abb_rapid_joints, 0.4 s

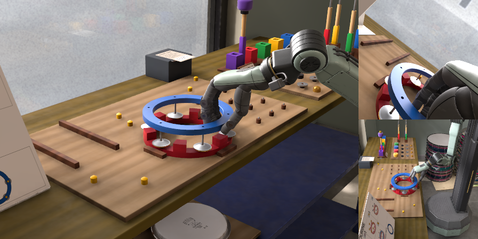R joints -51 -5 128 -32 -80 39, 451 290 863, 25 9 -96, 96 9 26, 21, tips 20 37 149, 26 80 150, 5 74 149, -16 75 145. Torso joints 595. Camera -97 1175 1320, 55 -74 -40, -80 -60 1
MoveAbsJ [-50.6,-5.2,127.6,-32.1,-80.2,39.3], vmax, fine, tool0;
g_MoveTo 21.1;
Set_thumb [20.2,36.7,148.7];
Set_index [26.2,79.7,150.0];
Set_middle [5.0,74.1,149.4];
Set_ring [-15.9,74.9,145.4];
Set_torso [594.5];

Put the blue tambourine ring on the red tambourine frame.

MoveAbsJ [-50.7,-5.6,126.7,-32.5,-78.9,40.1], vmax, fine, tool0;
g_MoveTo 6.4;
Set_thumb [18.3,60.7,140.7];
Set_index [26.3,65.7,146.1];
Set_middle [5.4,68.0,146.6];
Set_ring [-15.6,71.3,144.2];
